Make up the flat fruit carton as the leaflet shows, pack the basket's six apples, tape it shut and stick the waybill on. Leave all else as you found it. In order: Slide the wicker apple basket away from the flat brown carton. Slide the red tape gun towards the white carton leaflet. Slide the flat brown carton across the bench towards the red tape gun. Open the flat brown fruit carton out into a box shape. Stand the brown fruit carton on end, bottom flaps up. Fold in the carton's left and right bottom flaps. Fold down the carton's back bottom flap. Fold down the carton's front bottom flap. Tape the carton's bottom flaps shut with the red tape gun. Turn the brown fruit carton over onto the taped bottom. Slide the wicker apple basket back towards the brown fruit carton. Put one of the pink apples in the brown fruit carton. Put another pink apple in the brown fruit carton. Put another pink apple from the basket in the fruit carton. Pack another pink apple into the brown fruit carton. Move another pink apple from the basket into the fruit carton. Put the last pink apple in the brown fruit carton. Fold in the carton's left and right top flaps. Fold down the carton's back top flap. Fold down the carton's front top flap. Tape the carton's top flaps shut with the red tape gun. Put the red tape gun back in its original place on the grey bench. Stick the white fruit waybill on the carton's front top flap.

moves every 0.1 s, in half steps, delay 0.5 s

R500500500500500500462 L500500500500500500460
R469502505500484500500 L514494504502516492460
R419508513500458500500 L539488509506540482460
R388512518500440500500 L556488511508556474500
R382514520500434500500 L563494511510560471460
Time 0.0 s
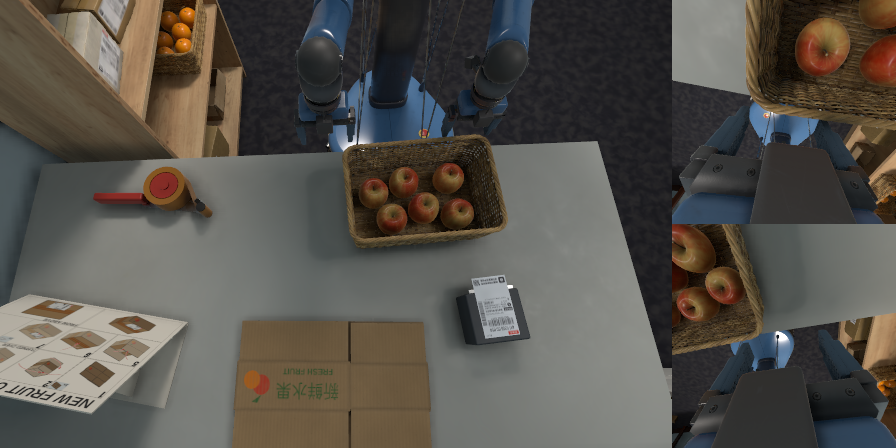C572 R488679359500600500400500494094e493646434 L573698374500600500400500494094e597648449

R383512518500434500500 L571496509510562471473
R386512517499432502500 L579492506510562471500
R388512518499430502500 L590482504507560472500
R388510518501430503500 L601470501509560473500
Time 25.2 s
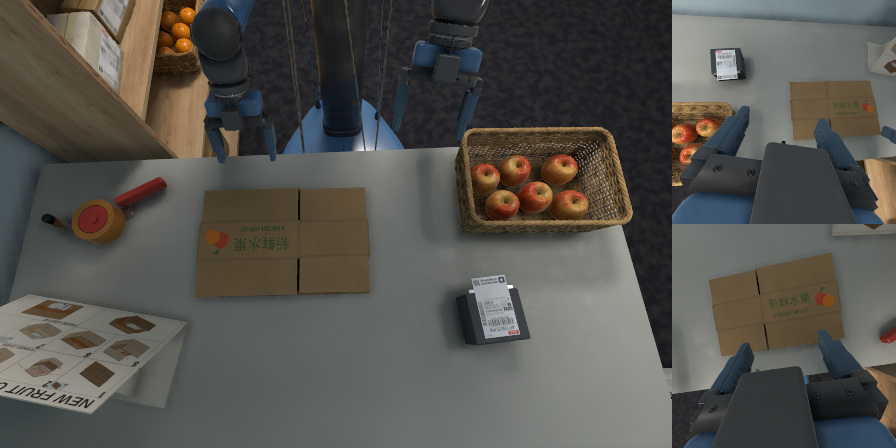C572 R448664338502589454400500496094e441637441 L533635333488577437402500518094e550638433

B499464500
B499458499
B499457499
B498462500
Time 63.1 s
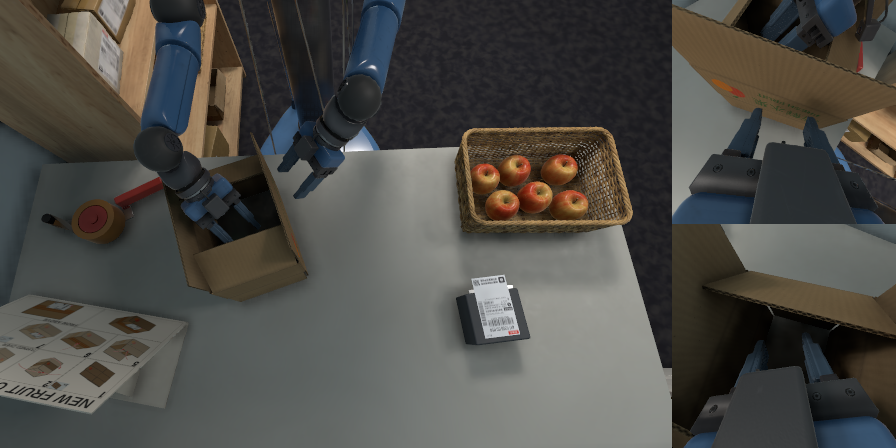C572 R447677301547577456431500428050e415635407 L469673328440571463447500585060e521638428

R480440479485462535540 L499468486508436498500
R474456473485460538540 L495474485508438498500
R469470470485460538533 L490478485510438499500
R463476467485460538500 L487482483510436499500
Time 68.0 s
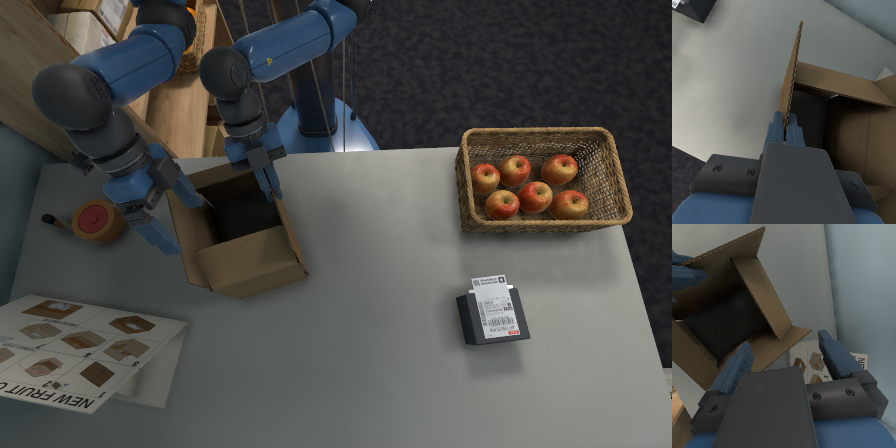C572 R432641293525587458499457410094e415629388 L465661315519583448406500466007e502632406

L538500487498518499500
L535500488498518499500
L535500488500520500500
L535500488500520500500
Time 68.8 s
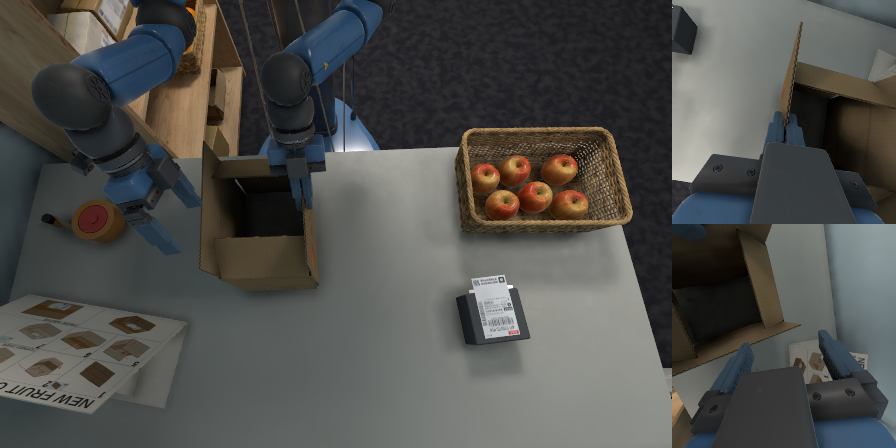C572 R432641294525587458499457410094e415629388 L481661310503583444400499495007e512635412

hold
L500498500
hold
hold
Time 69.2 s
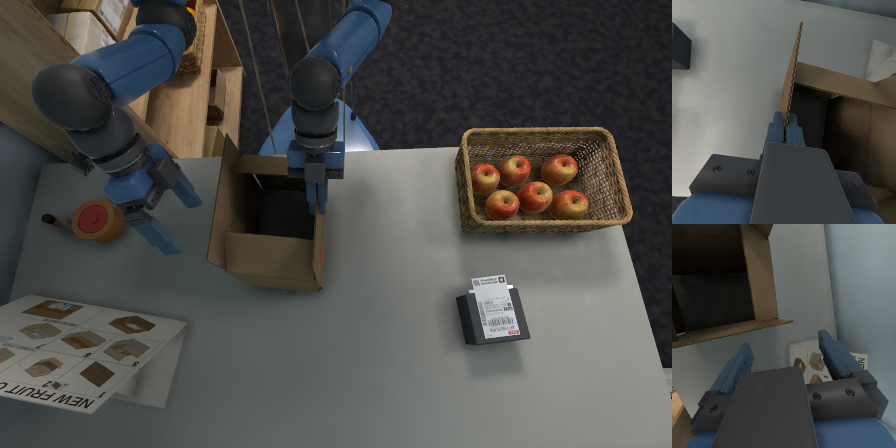C572 R432641293525587458499457410094e415629388 L486661308497583444400500504017e515635413

hold
R524512507509502501500 L501462503
R548526514521504500500 L497430510500500500470
R554532515523504500500 L476440530498504499500
R553532517523504500500 L456470553497510498500
R551534520522504501500 L445506568494514499500
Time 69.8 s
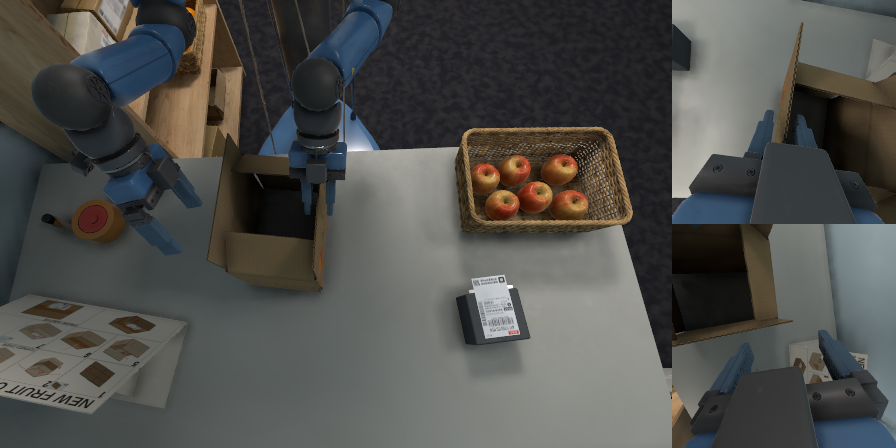C572 R432641293525587458499457410094e415629388 L486661308497583444400500504030e515635412

R548534521521504500500 L441532574493516500500
R545534521518504501500 L442542577492520502500
R542536519513504501500 L447546576492522502500
R535538515509502501500 L455550566494522503500
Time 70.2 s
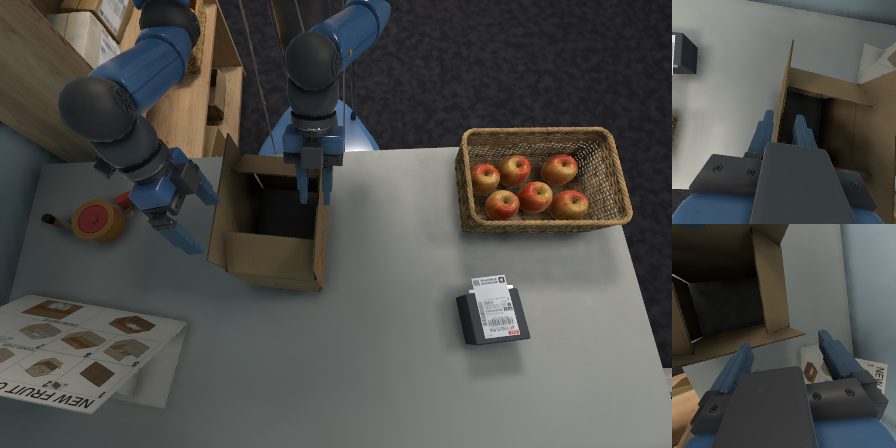C572 R440645296524591468496468405094e418627386 L484651311497583444400500506030e514635412

R525536512506500501500 L464548551495522504500
R511530518 L479540520
R502522524 L493530489499504502500
R500520528504500500500 L496522479
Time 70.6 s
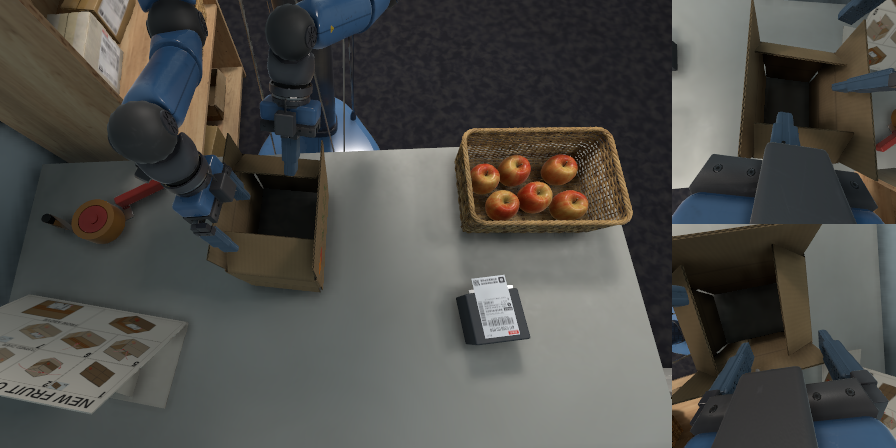C572 R452654301522596483493485401094e424626384 L469657329488579440402501520000e520638428

R500522528509498501500 L499518486
R499524525512496500500 L501520491
R500526523513496498500 L501522491
R501530519510498499500 L501522494
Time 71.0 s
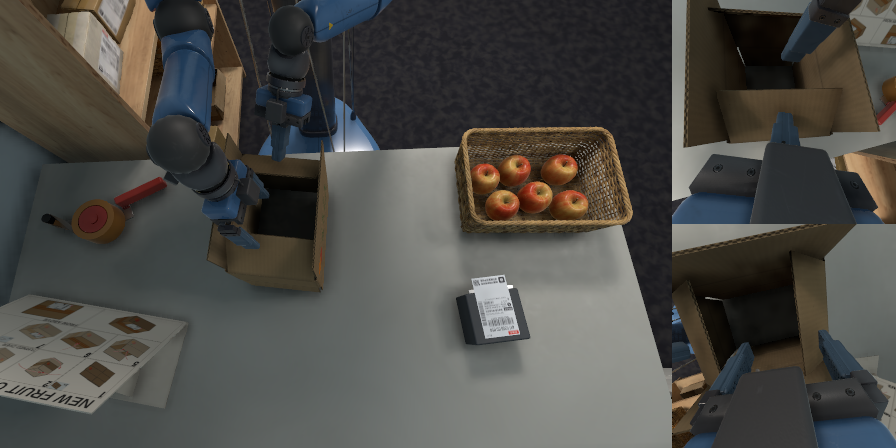C572 R457662304522597487493488401094e425628387 L463666337480577439405500532000e524638434

R501534519510498499500 L501524494
R501536519 L500524493
R502536520 L501522491
R503530518
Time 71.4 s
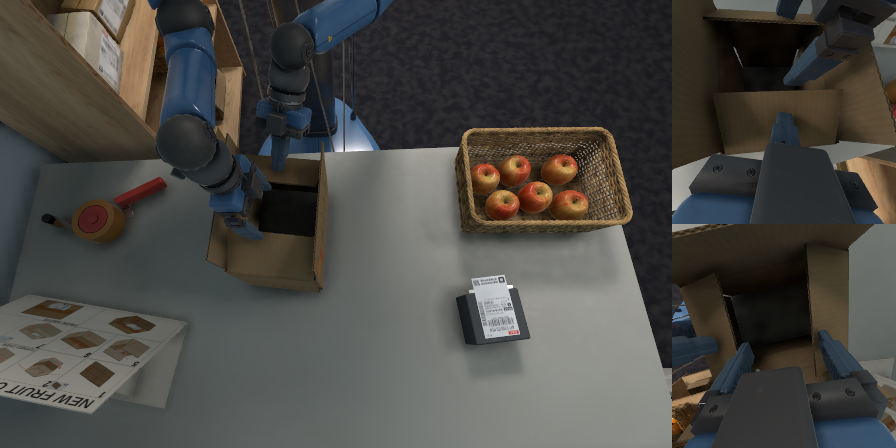C572 R457666309522597492494494400094e424628389 L463670334479576439405500532000e523638433

R504520514
R503512506 L500508493
hold
hold
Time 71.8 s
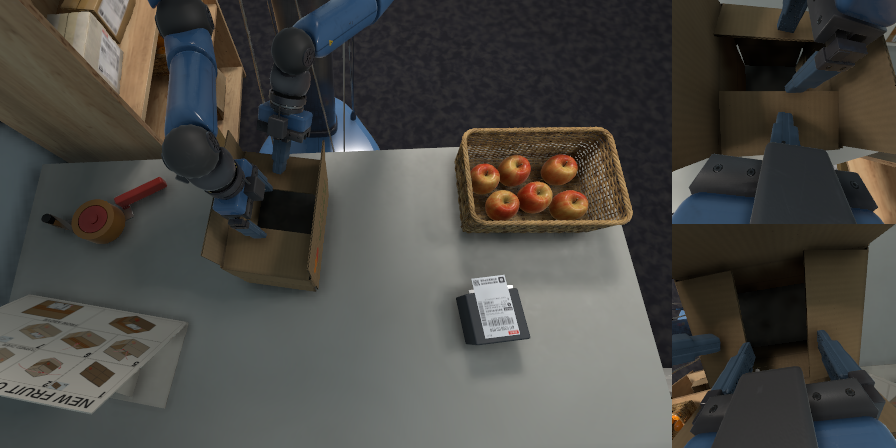C572 R456672311522597495495496400091e424629390 L463672334479577439405500532000e523638433

hold
hold
hold
R501496505
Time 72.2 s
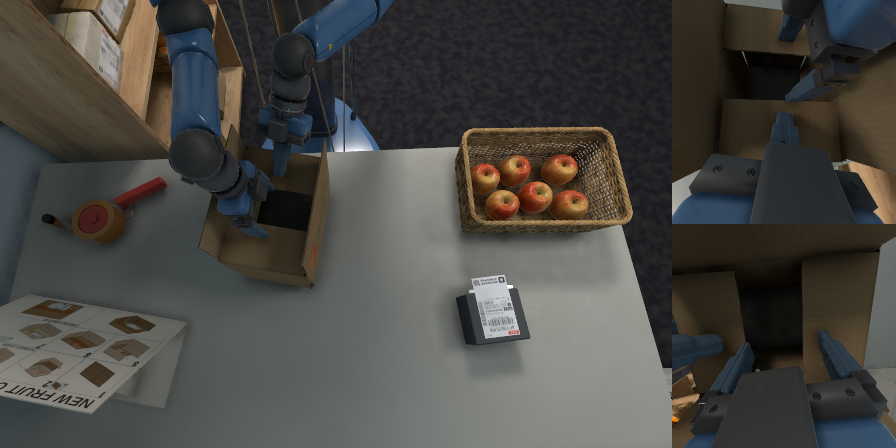C572 R457675312522597496495497400093e423630391 L463674333479577439405500532000e523638433

R500490507504502500500
R494490515504510500500
R487496523503518499500
R488504516503514499500
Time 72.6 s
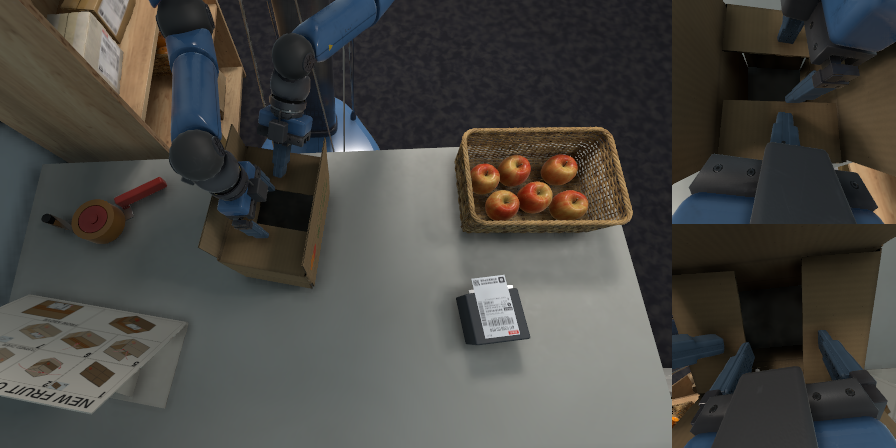C572 R457676313522597496495498400093e423630391 L463674333479576439405500532000e523638432

R494510506
R498514499500502500500
R501512498
R500506500
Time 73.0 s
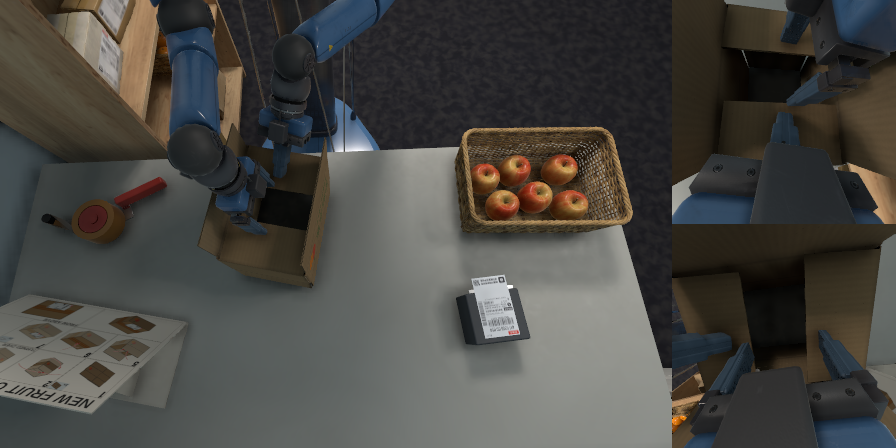C572 R455674316522597496488499401094e423631394 L463674333479576439405500532000e523638432

hold
hold
L507468516500502500500
L516436525500506500540
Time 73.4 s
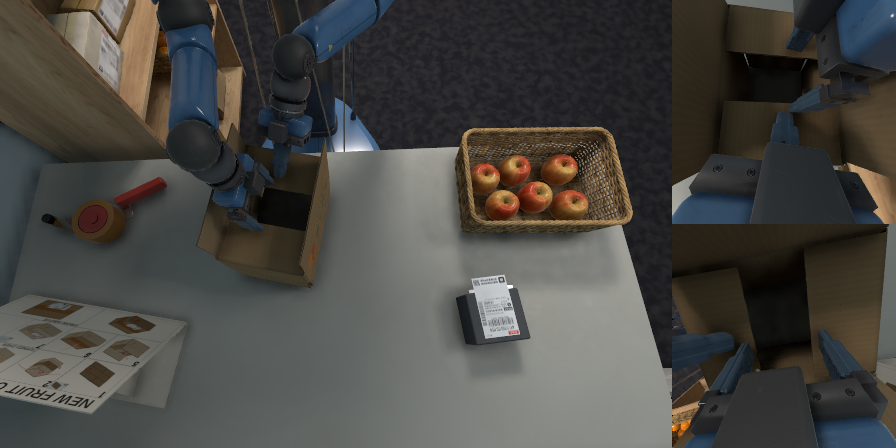C572 R455676316522597496485499401094e422631395 L463674333479576439405500532000e523638432

L527430509500518500540
L536436482500530500540
L541442466500538500540
L541446457500540500540
L543450453499538502540
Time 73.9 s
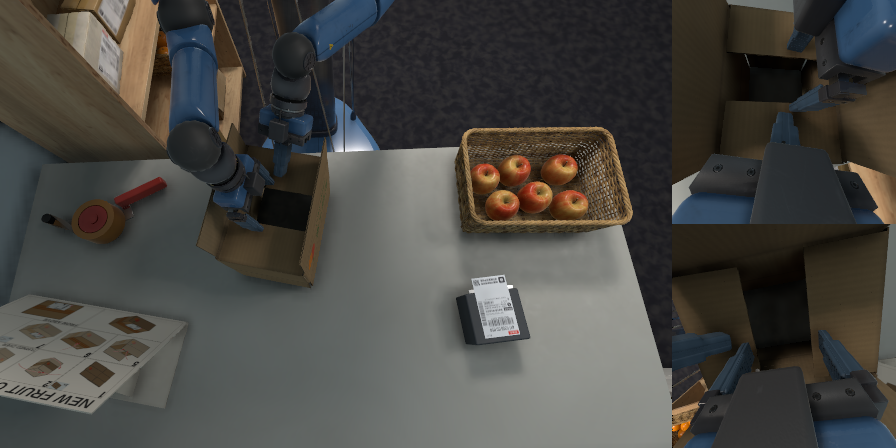C572 R455676316522597496485499401094e422631395 L463672334479576439405500533000e523638433

L547454451497538501529
L552468449496538502500
L557484450495538504500
L561508459495536504500
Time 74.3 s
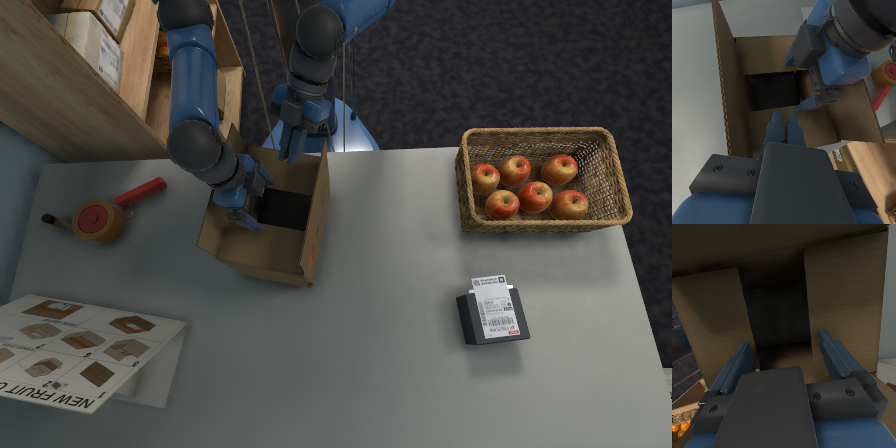C572 R455676316522597496485499401094e422631395 L472656331464576446416499554023e521638430

L558528467495532504500
L544538479495524504500
L526540492495518504500
L493526500
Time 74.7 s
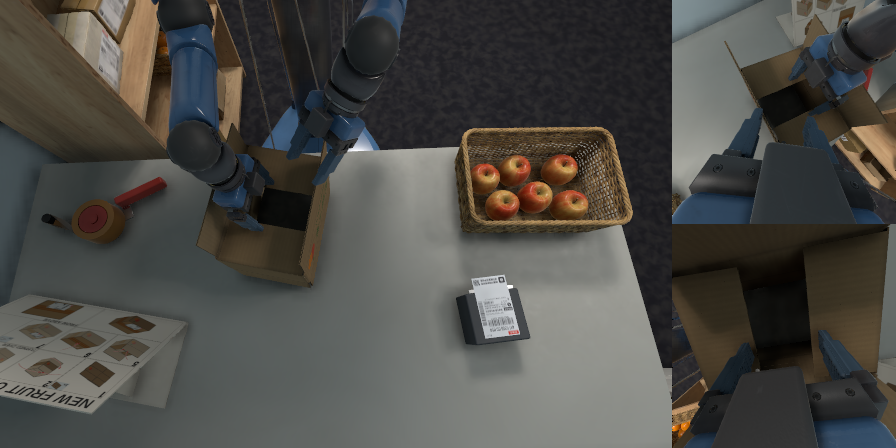C572 R455676316522597496485499401094e422631395 L483647320448575458436499577059e521636415

L463508504500502500500
L447504509
L441508510
R501502498 L441520510
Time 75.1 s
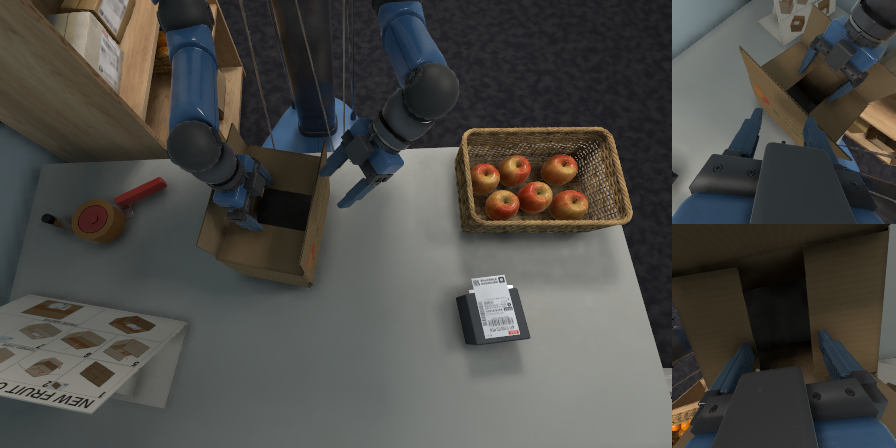C572 R455676316522597496485499401094e422631395 L494652314438572467453499588059e524635409

L444532509
L454542508
L466546506
L479548504
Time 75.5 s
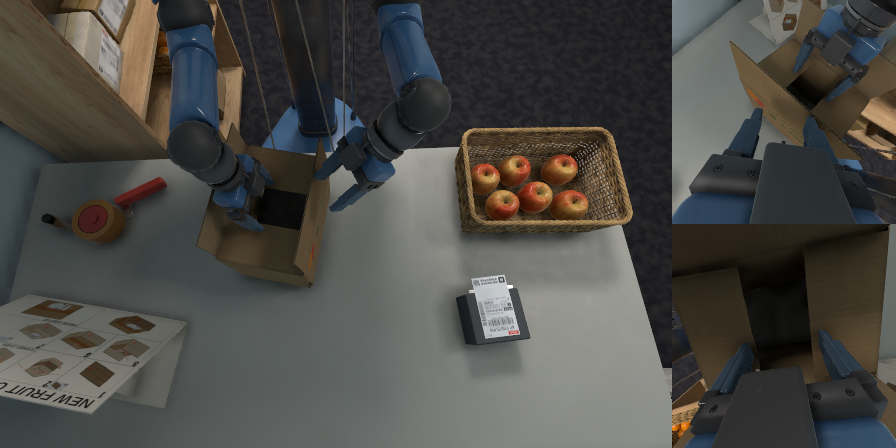C572 R455676316522597496485499401094e422631395 L488656315436571469457500590059e523635410

L486548504
L494542503
L497534501
L499528502
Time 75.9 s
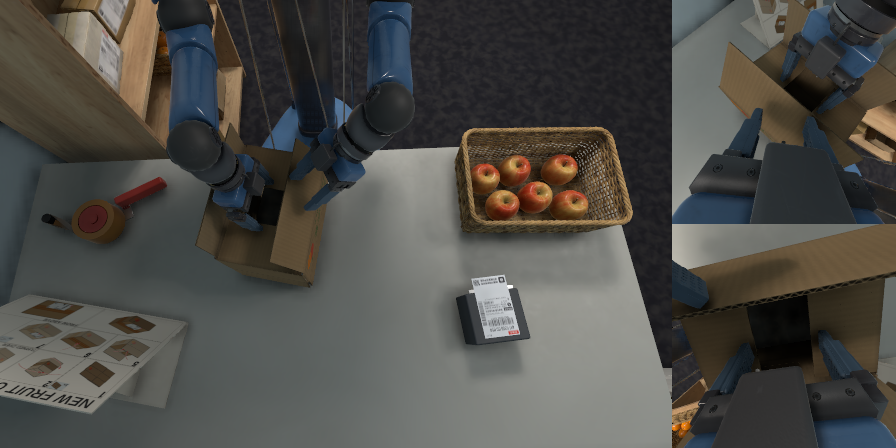C572 R454676316522597496485499401094e422631395 L476661317436570469457500590059e520636413

L502522501
L502516501
hold
hold
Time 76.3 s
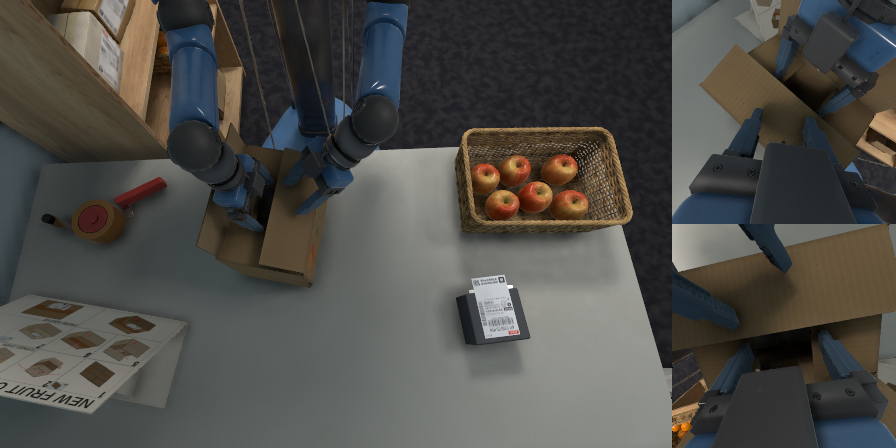C572 R455676316522597496485499401094e422631395 L472669318435570469457499590060e520636414

R492466498498502499500
R484426495496508495460
R477404487490522485460
R468400484482536476460
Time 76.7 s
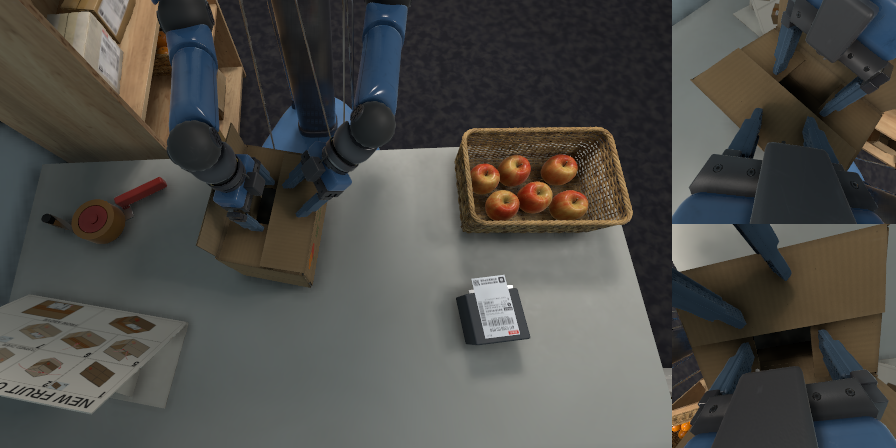C572 R455676316522597496485499401094e422631395 L471673318435570469457499590059e520636415

R445414491481542473500
R421436501482546471467
R408474503485548470500
R407514502489546471500
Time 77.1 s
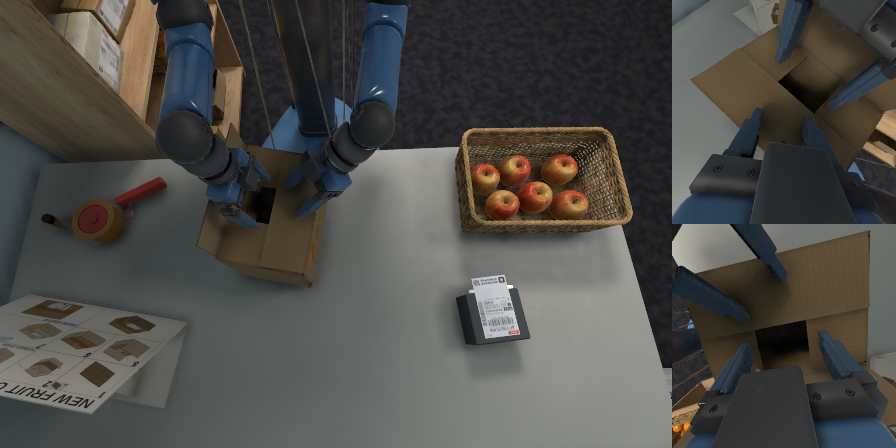C572 R453665316525596492480497402094e421632395 L472673318436570469457500590059e520636415

R427550495493542473500
R458566489492534477500
R497544489495520488500
R528514491
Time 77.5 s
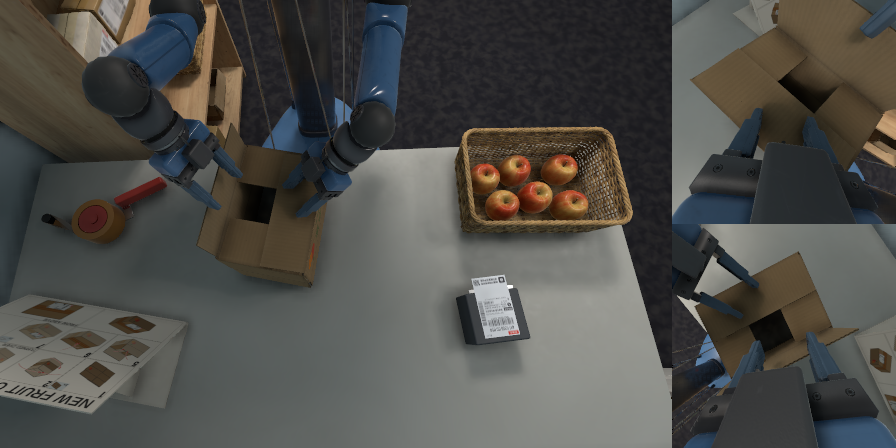C572 R439649315538587469448492415054e414635406 L472673318436570469457500590059e520636415

R546502492
R551504492
R552512490
R553520491 L500506500
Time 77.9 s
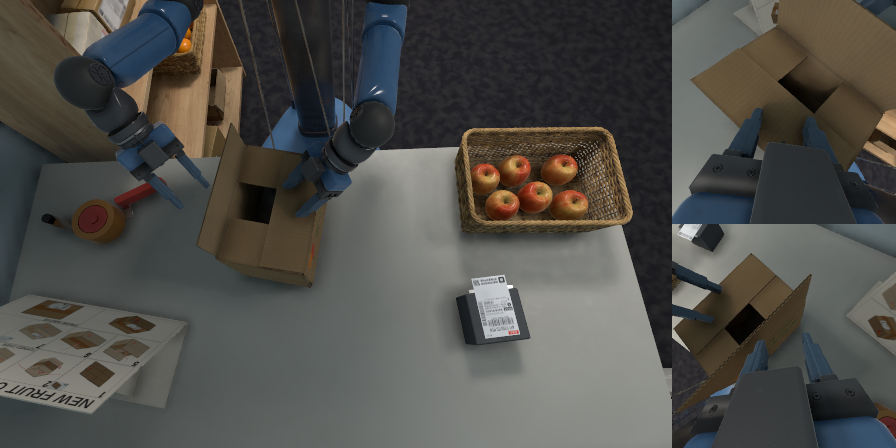C572 R426658314542578453427499432050e412637416 L471673318436570469457500590059e520636415

R547530495
R540536495
R531538495
R523540497
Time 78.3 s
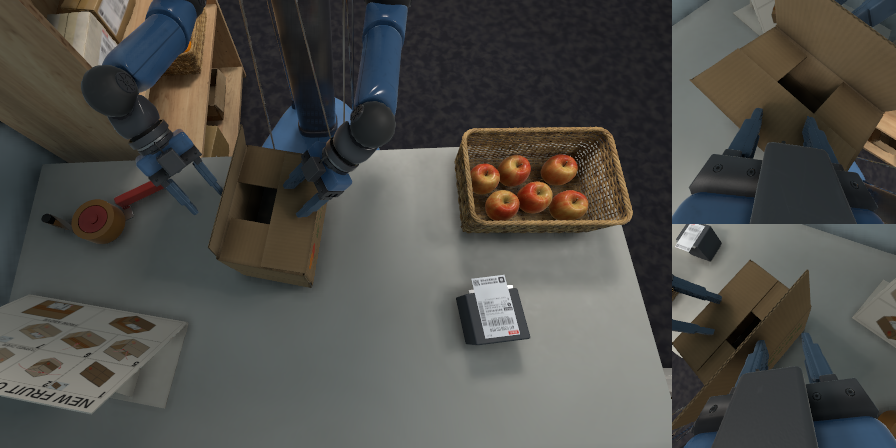C572 R433660312542577452424500435049e413637417 L472673318436570469457500590059e520636415

R515538497
R510534499
R505530499 L501498498
R504524498 L495494504
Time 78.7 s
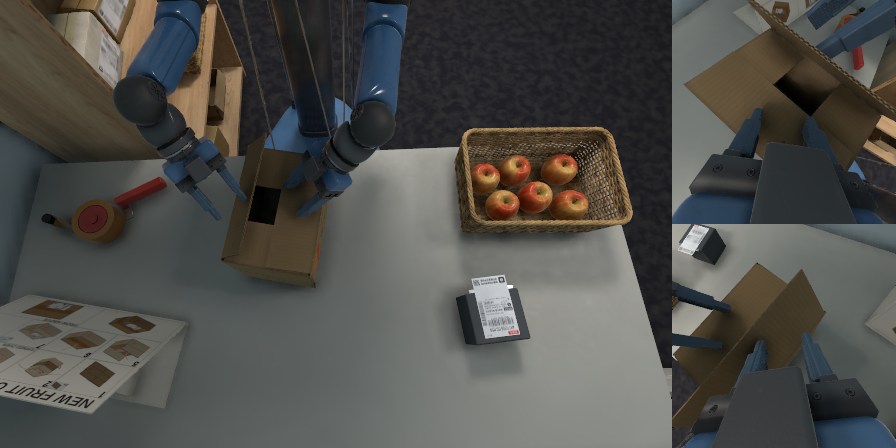C572 R443664310542576451424500435049e415637417 L472673318436570469457500590059e520636415

R503516499 L472498525
L449504549501498498500
L450508550
R501510498500500500500 L465508537
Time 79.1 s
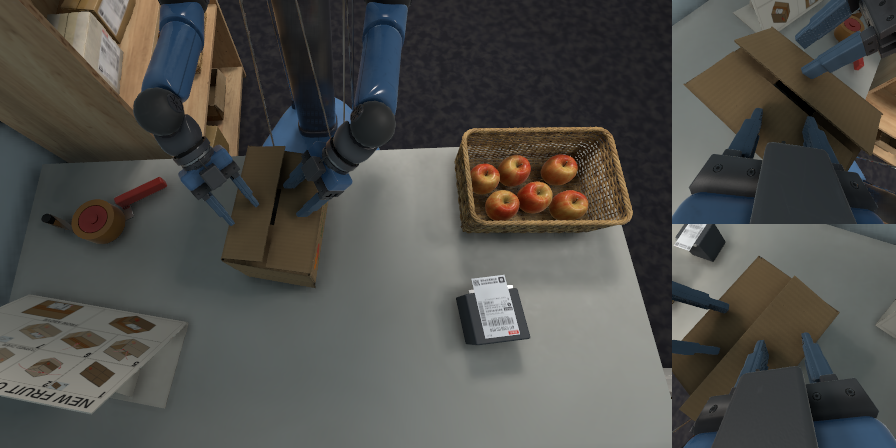C572 R447671310542576451424500434049e415637417 L472673318436570469457500590059e520636415

L484512521
R503508499 L496514507
L500512500
hold
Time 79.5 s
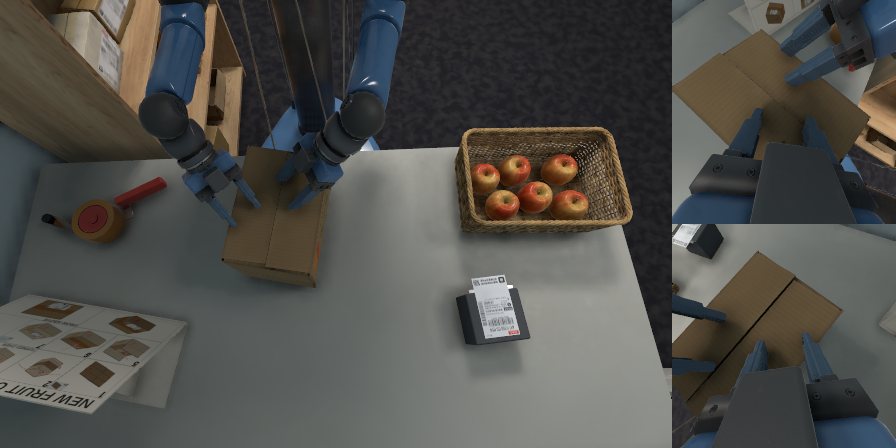C572 R447673310542577452424500434049e415637417 L466672323437571469456500590059e519637419

hold
R499508497 L497510498
R497508494 L495510493 B497502500
R494508487 L492510486 B494505500
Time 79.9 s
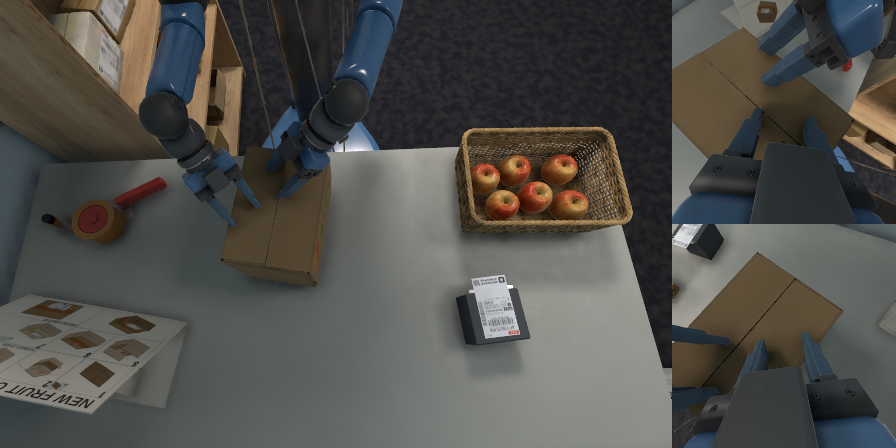C572 R447673310542576451424500435049e415637417 L462673328437571468456501590060e520637423

R490508481 L488510481 B492507500
R489508480 L486510480 B491507500
R487508479 L487510479 B491508500
R487508479 L486510480 B491508500
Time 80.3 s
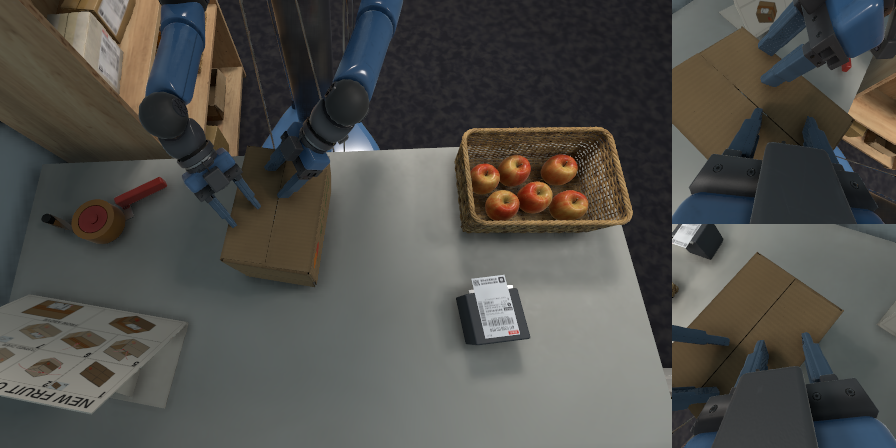C572 R447673310542576451424500435049e415637417 L461673328436571469456500590059e520637423

R488508481 L488510481 B492507500
R492508486 L490510485 B493505500
R495508493 L493510492
R498508496 B499501500
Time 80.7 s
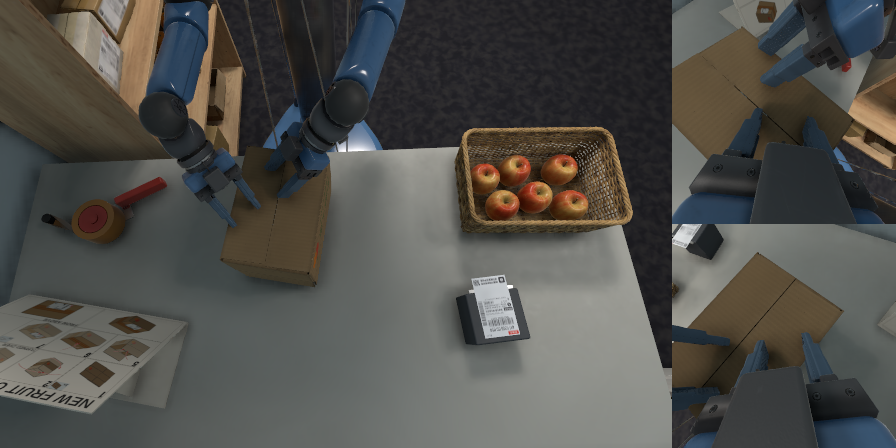C572 R447673310542576451424500435049e417637417 L461673328436570469456500590059e521637423

hold
hold
hold
R479476504502510501507 L499502497500500500500
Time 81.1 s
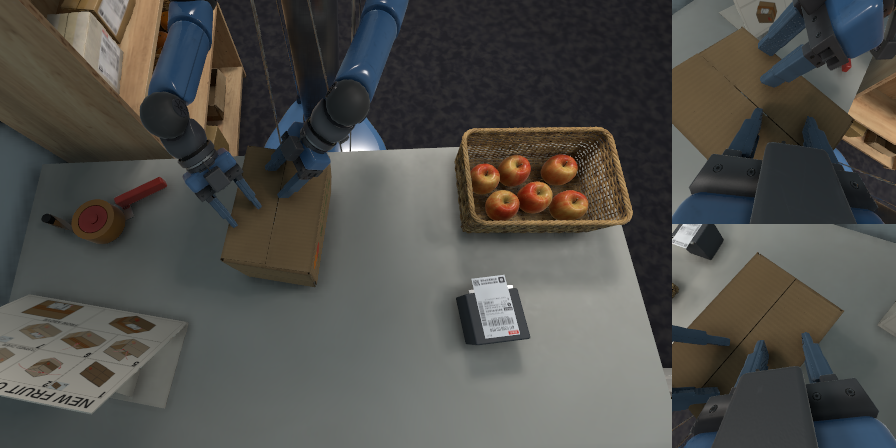C572 R447673310542576451424500435049e420636418 L462673328436570469456500590059e522636423

R452456512504520500500
R424474512506534501500
R402508513509548501500
R390528515511554502500
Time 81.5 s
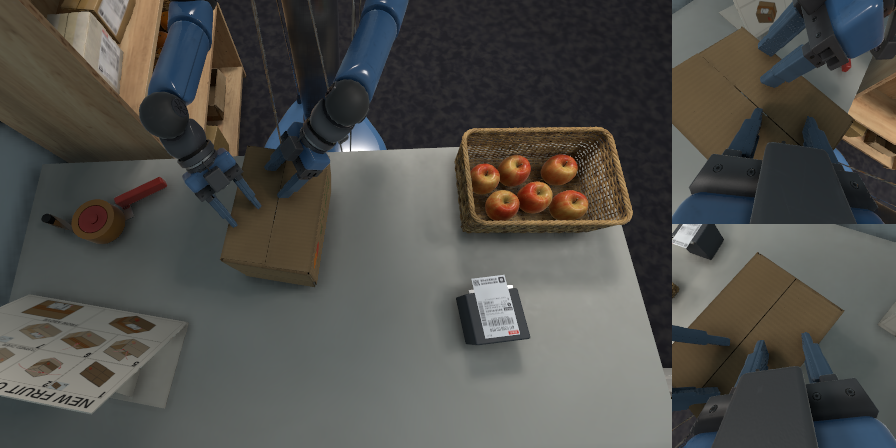C572 R447673310542576451424500435049e420636418 L461673328436570469456500590059e523636422

R389538517511556502500
R388544518509556501500
R388548523509556501500
R388550526507556500500
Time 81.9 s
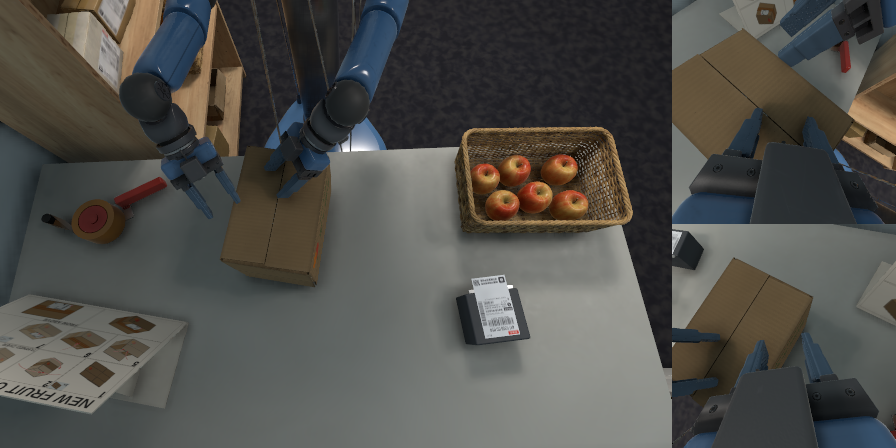C572 R435668312531579447413502451052e419637421 L461673328436570469456500590059e523636423

R390552527507556500500
R394556531506556501500
R396554532504556500500
R399552534504556500500
